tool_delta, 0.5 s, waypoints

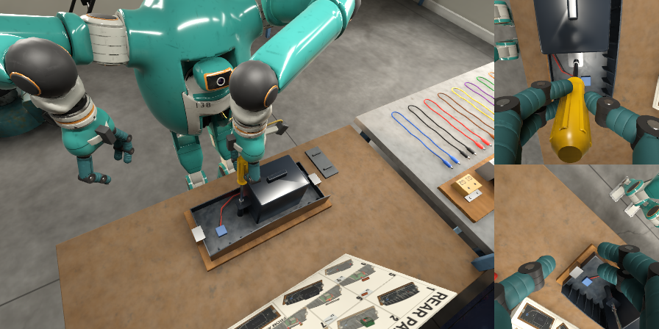R -252 447 281, 0 100 0, 30 0 95, 40, tips 0 -29 145, 12 28 147, -12 28 146. L 24 473 297, 0 100 -1, 38 -1 -93, 12, tips 0 14 143, 12 -12 144, -12 -18 145. Base. Camera 742, 5 83 55, 100 -6 0

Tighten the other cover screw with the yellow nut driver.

R500500500500500500499t500500500i500500500m500500500 L498501500499500633488t500468479i500524488m500531485 B500500500
